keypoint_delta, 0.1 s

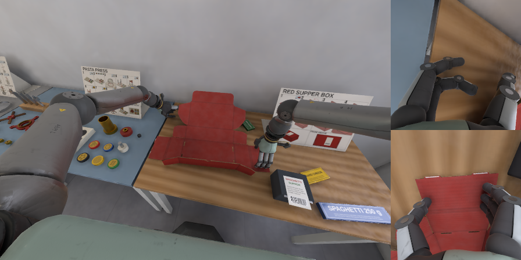R 337 608 362, 0 100 -1, -11 -1 -99, 99, tips 0 -60 144, 23 59 146, 0 57 146, -23 58 146. L -147 596 691, 43 80 42, 90 -43 -8, 59, tips 0 99 130, 23 6 137, 0 22 97, -23 0 140. Base. Camera 627, 0 74 67, 100 0 0

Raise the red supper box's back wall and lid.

R500517497498502482503499512t500505502i500498501m500501500r500499501 L496504497522477489541490498t500499501i500500501m500500500r500501499
